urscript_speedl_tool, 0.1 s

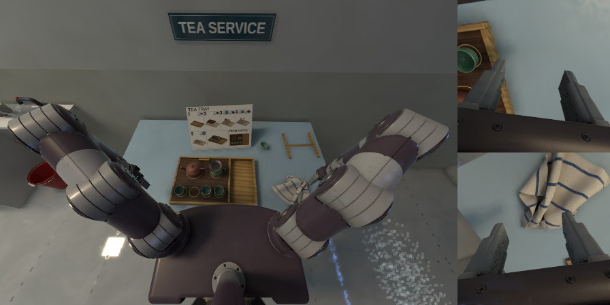R 444 710 279, 0 100 0, -98 0 21, 68. L -436 713 280, 1 100 0, -95 1 32, 68. Base. Head 0 57. Camera 910, 0 84 54, 100 0 0

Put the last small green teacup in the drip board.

speedl(in_tool([0.007, 0.012, -0.008, 0.00, 0.00, 0.00]), a=5) # right
rq_move(71) # right
speedl(in_tool([0.006, 0.008, 0.003, 0.00, 0.00, 0.00]), a=5) # left
rq_move(70) # left
set_base([0.011, -0.035, 0.00])
set_head([0.00, 0.00])
